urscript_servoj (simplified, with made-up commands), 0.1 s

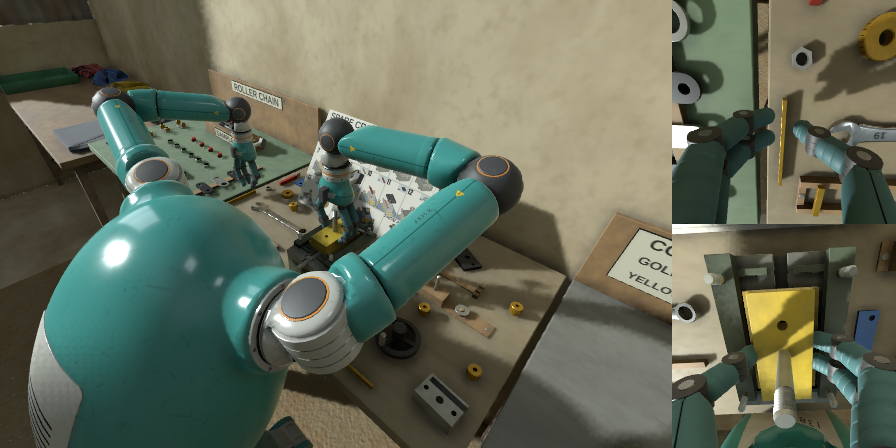R joints 131 46 -76 117 -70 88 10, 363 -2 950, -1 -1 -100, 0 -100 1, 45, tips 0 -31 145, 12 31 146, -12 31 147. L joints 127 112 -102 118 -78 82 -61, 405 423 887, -1 -1 -100, 0 -100 1, 16, tips 0 17 146, 12 -16 147, -12 -16 147. Torso joints 376. Base. Camera -99 -435 1453, 58 54 -61, 69 -72 2
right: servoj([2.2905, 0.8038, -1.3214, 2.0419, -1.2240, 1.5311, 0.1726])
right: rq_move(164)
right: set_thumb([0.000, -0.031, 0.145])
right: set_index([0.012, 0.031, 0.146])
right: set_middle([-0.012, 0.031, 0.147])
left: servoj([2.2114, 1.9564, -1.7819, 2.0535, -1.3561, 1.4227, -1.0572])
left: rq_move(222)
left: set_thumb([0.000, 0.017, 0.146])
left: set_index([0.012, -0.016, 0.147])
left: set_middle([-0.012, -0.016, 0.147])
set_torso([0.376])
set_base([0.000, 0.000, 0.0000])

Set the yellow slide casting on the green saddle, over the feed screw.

right: servoj([2.2875, 0.8028, -1.3214, 2.0459, -1.2271, 1.5297, 0.1769])
right: rq_move(193)
right: set_thumb([0.000, 0.010, 0.124])
right: set_index([0.012, -0.003, 0.133])
right: set_middle([-0.012, -0.004, 0.134])
left: servoj([2.2109, 1.9576, -1.7822, 2.0549, -1.3566, 1.4221, -1.0571])
